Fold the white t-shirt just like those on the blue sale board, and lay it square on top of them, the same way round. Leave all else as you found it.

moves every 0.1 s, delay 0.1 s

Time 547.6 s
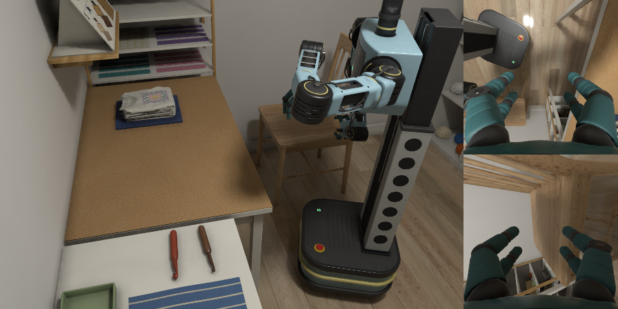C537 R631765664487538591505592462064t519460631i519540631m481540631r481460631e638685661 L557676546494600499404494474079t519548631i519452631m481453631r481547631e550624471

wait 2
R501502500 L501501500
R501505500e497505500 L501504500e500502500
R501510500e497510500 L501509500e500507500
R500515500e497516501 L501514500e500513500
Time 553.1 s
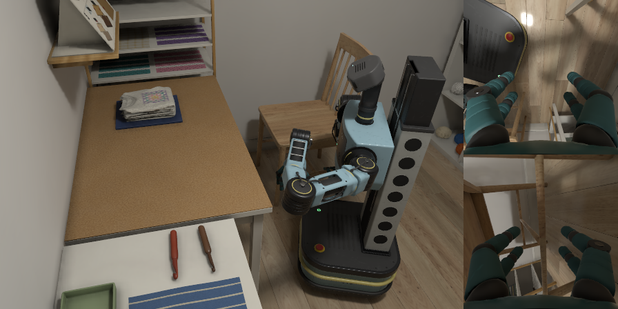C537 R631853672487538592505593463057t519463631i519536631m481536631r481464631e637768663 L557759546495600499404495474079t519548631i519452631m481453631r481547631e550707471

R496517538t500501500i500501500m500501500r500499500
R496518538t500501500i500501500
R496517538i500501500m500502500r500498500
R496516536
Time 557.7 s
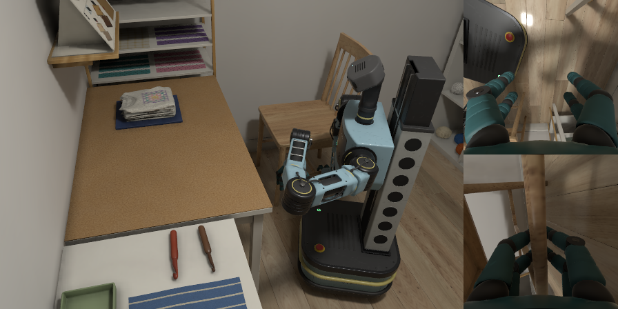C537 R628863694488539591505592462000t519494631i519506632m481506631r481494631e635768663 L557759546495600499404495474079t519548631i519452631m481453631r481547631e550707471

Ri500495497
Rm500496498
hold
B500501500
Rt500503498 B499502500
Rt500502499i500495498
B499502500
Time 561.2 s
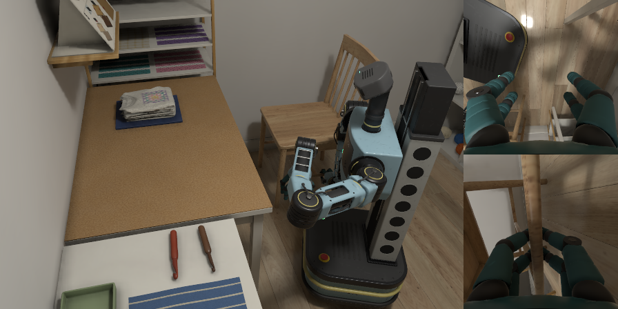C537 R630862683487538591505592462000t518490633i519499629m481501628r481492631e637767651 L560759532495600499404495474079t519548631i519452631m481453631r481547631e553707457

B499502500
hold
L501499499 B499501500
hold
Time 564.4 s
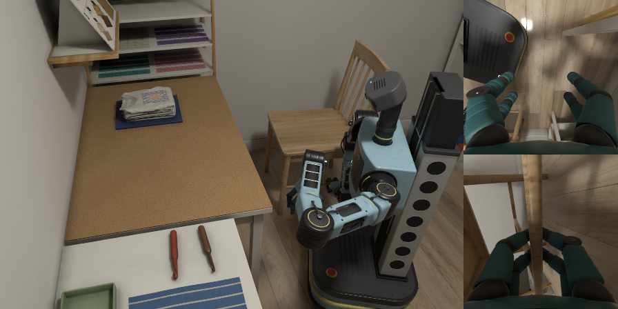C537 R635862663488538592505592462000t518490633i519499629m481500628r481491632e642767631 L565759512494600499404494474079t519548631i519452631m481453631r481547631e557707438

B495513500
B495514500
B494514500
B494514500
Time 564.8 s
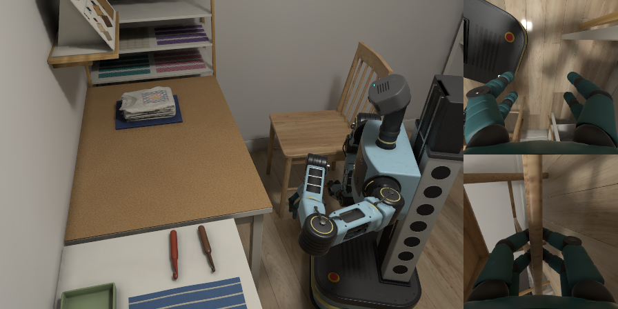C537 R636862657488538592505592462000t518490633i519499629m481500628r481490632e643767625 L566759506495600499404495474079t519548631i519452631m481453631r481547631e558707432

B494515500
B494515500
Rr500539471 B494515500
B494515500
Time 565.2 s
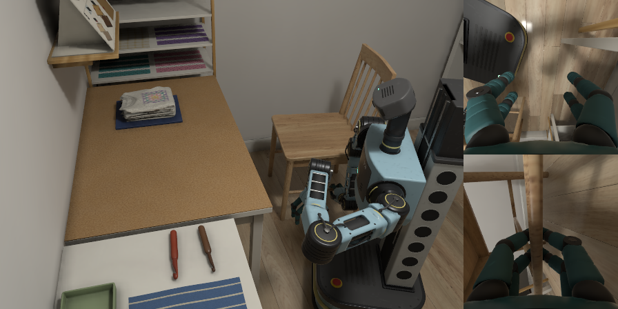C537 R637862651489538592505592462000t518490633i519499629m481500628r481490632e644767619 L567759500495600499404495474079t519548631i519452631m481453631r481547631e560707425

B494516500
B494516500
B494516500
B494516500
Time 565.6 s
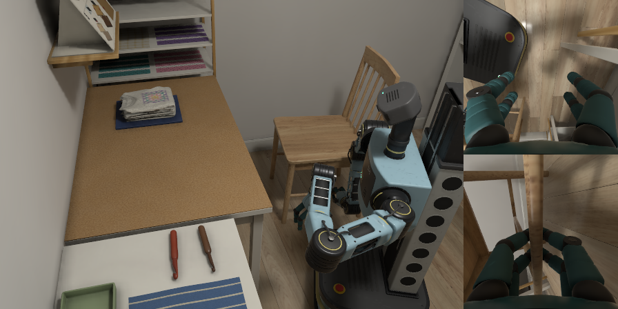C537 R639862644489538592505592462000t518490633i519499629m481500628r481490632e646767612 L569759493495600499404495474079t519548631i519452631m481453631r481547631e561707418

B494517500
B494517500
B493517500
B493517500
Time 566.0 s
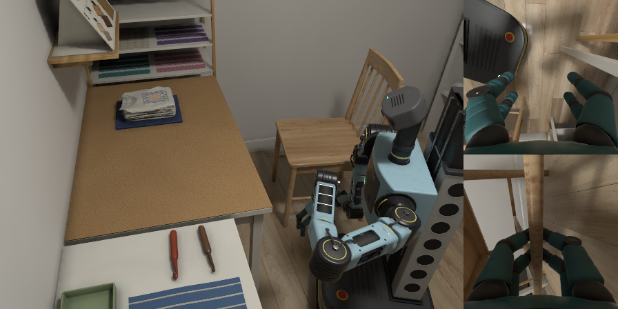C537 R640862636489538592505592462000t518490633i519499629m481500628r481490632e647767605 L570759485495600499404495474079t519548631i519452631m481453631r481547631e563707411

B493517500
B494517500
B494517500
B493517499
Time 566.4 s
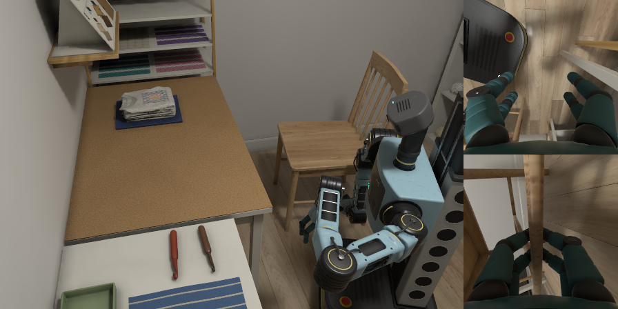C537 R642862629489538592505592462000t518490633i519499629m481500628r481490632e649767597 L572759478494600499404494474079t519548631i519452631m481453631r481547631e564707404

B493517499
B493517500
B493517500
B493517500
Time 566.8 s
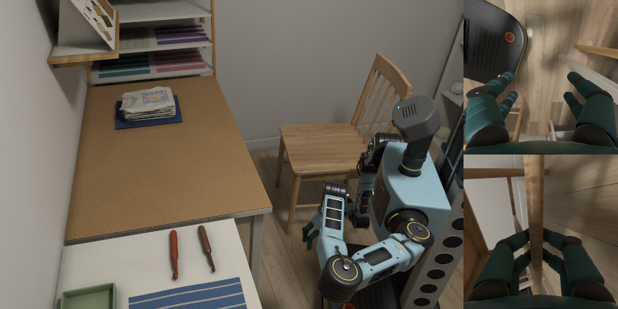C537 R644862621489538592505592462000t518490633i519499629m481500628r481490632e651767590 L574759470495600499404495474079t519548631i519452631m481453631r481547631e566707396

B494517500
B494517500
B494516500
B493516500
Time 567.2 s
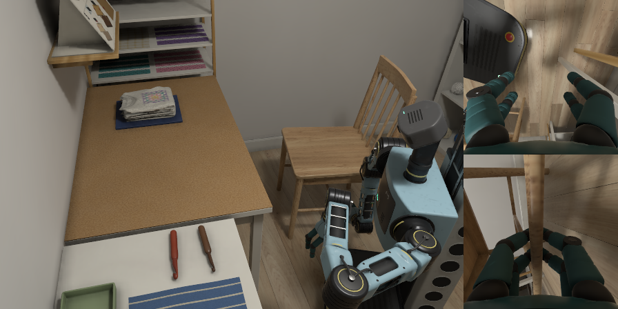C537 R646862614489538592504592462000t518490633i519499629m481500628r481490632e652767582 L575759463495600499404495474079t519548631i519452631m481453631r481547631e567707389

B493516500
B494517500
B494517500
B494516500
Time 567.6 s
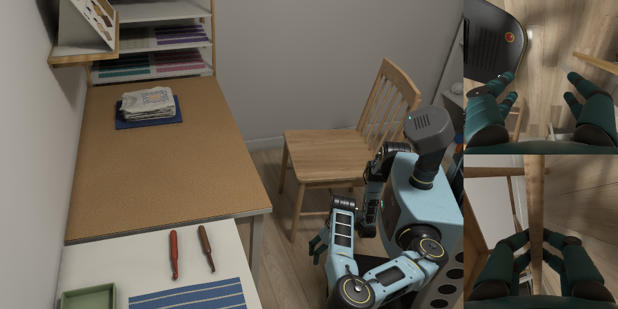C537 R647862606489538592504592462000t518490633i519499629m481499628r481490632e654767575 L577759456494600499404494474079t519548631i519452631m481453631r481547631e569707381

B494515500
B494515500
B494516500
B494516500
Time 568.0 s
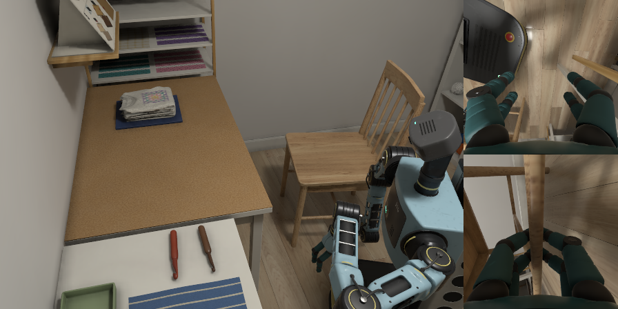C537 R649862600489538592504592462000t518490633i519499629m481499628r481490632e656767568 L578759449495600499404495474079t519548631i519452631m481453631r481547631e571707374

B494515500
B494514500
B494514500
B495514500
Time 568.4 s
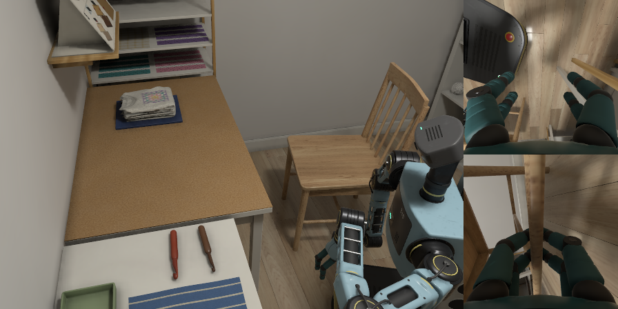C537 R650862593489538592504592462000t518490633i519499629m481499628r481490632e657767561 L580759442494600499404495474079t519548631i519452631m481453631r481547631e572707368

B495514500
B495513500
B495513500
B495512500
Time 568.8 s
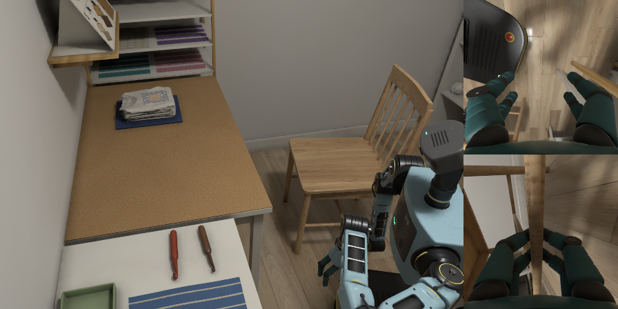C537 R652862587489538592504592462000t518491633i519499629m481499628r481490632e658767555 L581759436495600499404495474079t519548631i519452631m481453631r481547631e573707362

B495512500
B495512500
B496512499
B496511499
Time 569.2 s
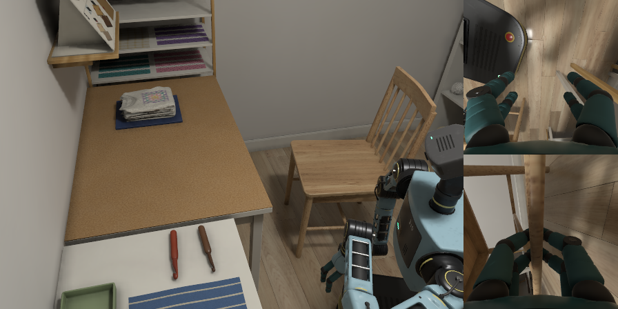C537 R653862582489538592504592462000t518491633i519499629m481499628r481490632e660767550 L582759431494600499404495474079t519548631i519452631m481453631r481547631e575707356

B496510500
B496510501
B496510500
B496509500
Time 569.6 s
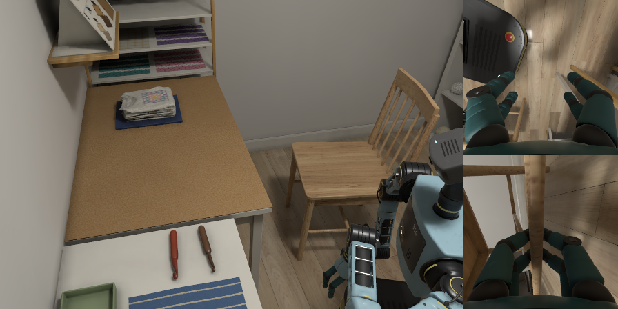C537 R654862577489538592504592462000t518491633i519499629m481499628r481490632e661767545 L583759426494600499404494474079t519548631i519452631m481453631r481547631e576707352

B497508500
B497508500
B497508500
B497507500
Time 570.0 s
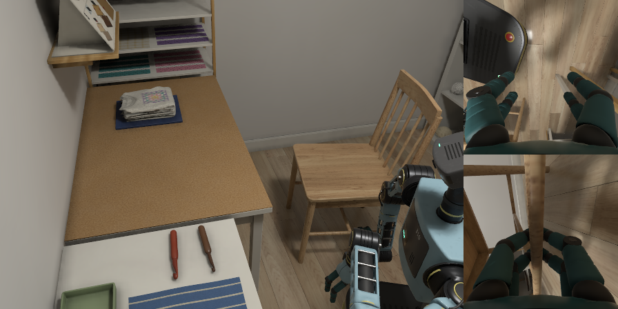C537 R655862573489538592504592462000t518491633i519499629m481499628r481490632e662767541 L584759423495600499404495474079t519548631i519452631m481453631r481547631e576707348

B498506500
B498506500
B498506500
B498505500
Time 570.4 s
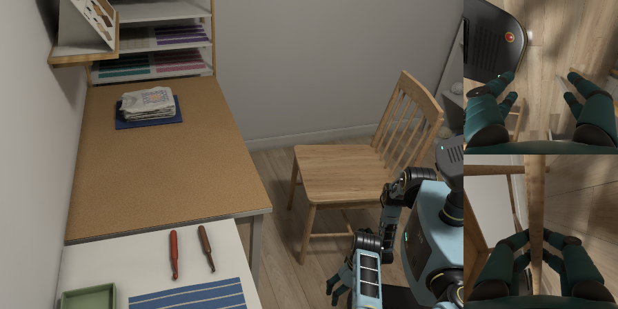C537 R655862571489538592504592462000t518490633i519499629m481499628r481490633e662767538 L585759420495600499404495474079t519548631i519452631m481453631r481547631e577707345

B498504500
B498504500
B499503500
B499503500
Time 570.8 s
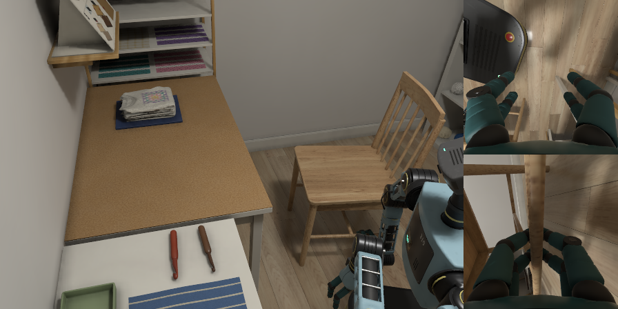C537 R655862569489538592504592462000t518491633i519499629m481499628r481490632e663767536 L585759418494600499404494474079t519548631i519452631m481453631r481547631e577707343

hold
B499502500
hold
hold
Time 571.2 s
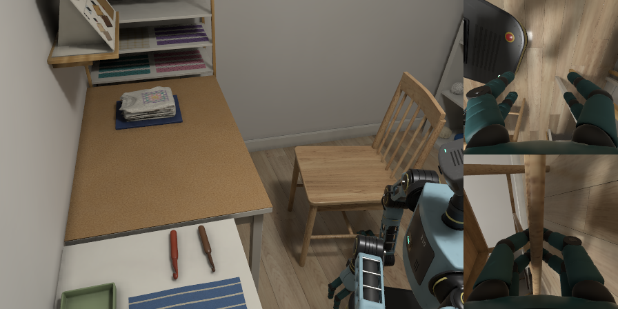C537 R656862568489538592504592462000t518490633i519499629m481499628r481490633e663767535 L585759417495600499404495474079t519548631i519452631m481453631r481547631e578707342

hold
hold
R500500500500500500500
B500501500
B501504500
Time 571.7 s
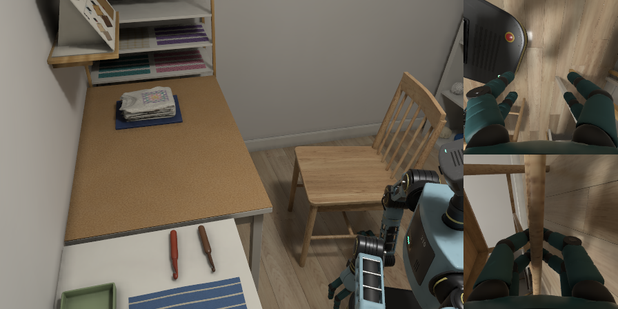C537 R656862568489538592504592462000t518491633i519499629m481499628r481490632e663767535 L585759417495600499404495474079t519548631i519452631m481453631r481547631e578707342

B501508500
B502510500
B502512500
B502513501
